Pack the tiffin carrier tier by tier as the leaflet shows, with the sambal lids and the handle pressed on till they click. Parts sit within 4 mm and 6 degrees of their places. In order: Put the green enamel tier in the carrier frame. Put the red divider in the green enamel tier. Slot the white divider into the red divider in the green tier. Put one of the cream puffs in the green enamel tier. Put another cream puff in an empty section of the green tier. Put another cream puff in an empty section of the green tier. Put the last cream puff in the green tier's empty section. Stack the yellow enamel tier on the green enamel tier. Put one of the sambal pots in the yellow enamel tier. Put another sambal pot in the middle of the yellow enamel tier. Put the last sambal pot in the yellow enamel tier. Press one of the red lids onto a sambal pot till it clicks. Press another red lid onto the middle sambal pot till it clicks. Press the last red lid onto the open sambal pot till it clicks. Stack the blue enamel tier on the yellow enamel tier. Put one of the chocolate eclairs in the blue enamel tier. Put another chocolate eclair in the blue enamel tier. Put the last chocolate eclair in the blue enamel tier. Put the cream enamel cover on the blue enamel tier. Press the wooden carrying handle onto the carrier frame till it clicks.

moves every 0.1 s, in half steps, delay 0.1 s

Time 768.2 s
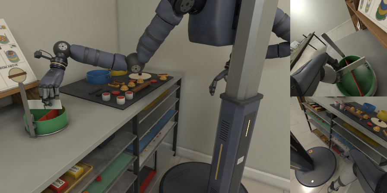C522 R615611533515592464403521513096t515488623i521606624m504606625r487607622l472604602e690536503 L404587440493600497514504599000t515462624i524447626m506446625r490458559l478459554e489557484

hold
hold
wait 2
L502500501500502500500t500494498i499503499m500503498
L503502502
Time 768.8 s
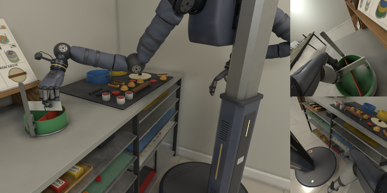C522 R615611533515592464403521513096t515488623i521606624m504606625r487607622l472604602e690536503 L404587440493600497515504599000t515462624i524447626m506446625r490458559l478459554e489557484

L502506501500502500500
L500508500
L497508501
L493508503
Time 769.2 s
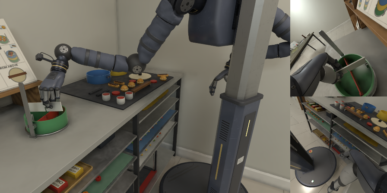C522 R615611533515592464403521513096t515488623i521606624m504606625r487607622l472604602e690536503 L404589440493600497516504599000t515462624i524447626m506446625r490458559l478459554e490557484

L493508503
L499512502503500499500
L503512499
L504512498506500499500
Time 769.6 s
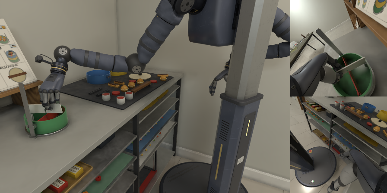C522 R615611533515592464403521513096t515488623i521606624m504606625r487607622l472604602e690536503 L404591440493600498515503599000t515462624i524447626m506446625r490458559l478459554e490557483

L502510497
L499506497504500498500
L498504496
L499502494
